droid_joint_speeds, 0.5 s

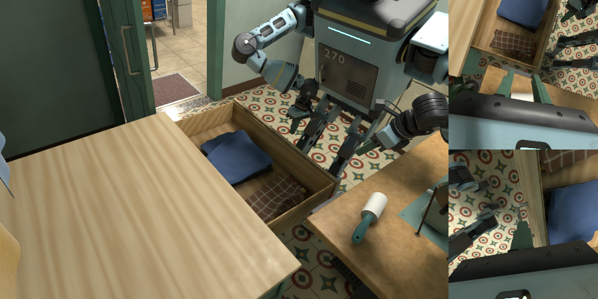R joints 96 14 -124 127 46 -78 40, 257 -59 162, 16 -2 -99, 98 -8 16, 0. L joints 80 73 -51 115 106 -82 -49, 425 299 411, 2 -47 -88, -100 -3 -1, 37. Torso joints 439. Base. Camera 1168 518 974, -49 -55 -68, -77 63 4

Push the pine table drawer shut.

[-0.10, -0.01, -0.06, -0.13, -0.10, 0.07, -0.03, 1.00, 0.00, 0.00, 0.00, 0.00, 0.00, 0.00, 0.00, 0.66, 0.000, 0.000, 0.000, 0.000]
